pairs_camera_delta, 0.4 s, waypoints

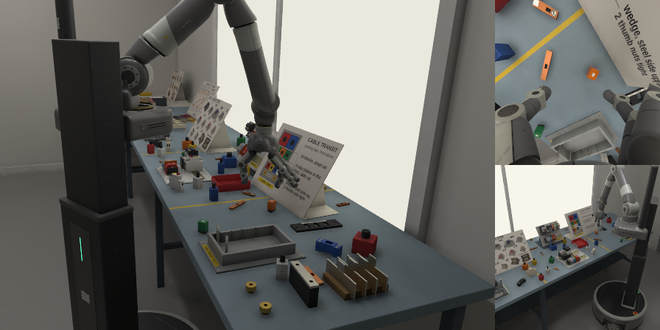R 50 56 1501, -4 95 30, 97 11 -22, 97, tips 0 -61 176, 30 123 158, 0 59 178, -30 125 157. Base. Camera 608, 3 -96 -29

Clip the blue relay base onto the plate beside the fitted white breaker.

position x=+78 y=+36 z=-111 rotation rx=-0.7 ry=+10.4 rz=+2.7 grip=-1 thumb thumb_x=+0 thumb_y=+0 thumb_z=+0 index index_x=+0 index_y=+2 index_z=-1 middle middle_x=+0 middle_y=+0 middle_z=+0 ring ring_x=+0 ring_y=+0 ring_z=+0 | base forward=+0 left=+0 turn_left=+0.0
